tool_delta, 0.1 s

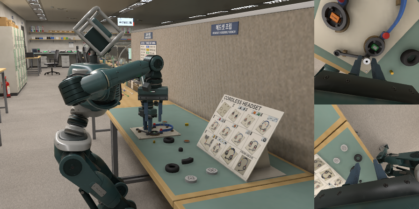R -14 278 1069, 0 100 0, -100 0 4, 39. L -52 472 1571, 0 100 -1, 67 -1 -74, 28. Base. Camera 517, 0 21 98, 100 0 0

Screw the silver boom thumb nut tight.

L500500500500501445500 B500500500
